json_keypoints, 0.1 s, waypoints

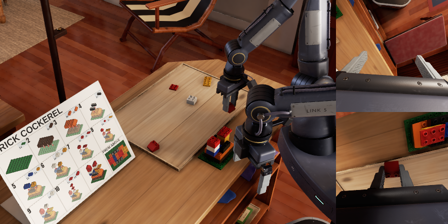R 255 -378 120, 0 0 -100, 94 35 0, 31. L 444 41 268, 0 0 -100, 0 100 0, 110. Base. Camera 929 653 1084, -30 -71 -64, -92 38 1
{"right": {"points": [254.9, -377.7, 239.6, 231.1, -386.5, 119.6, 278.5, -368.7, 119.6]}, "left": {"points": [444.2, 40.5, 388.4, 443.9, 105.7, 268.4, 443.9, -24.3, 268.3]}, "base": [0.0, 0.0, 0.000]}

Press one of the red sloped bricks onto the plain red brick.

{"right": {"points": [272.0, -361.2, 248.1, 263.6, -366.8, 128.1, 280.2, -355.5, 128.1]}, "left": {"points": [443.9, 40.8, 388.5, 443.7, 105.9, 268.5, 443.8, -24.1, 268.5]}, "base": [0.1, -0.2, 0.000]}
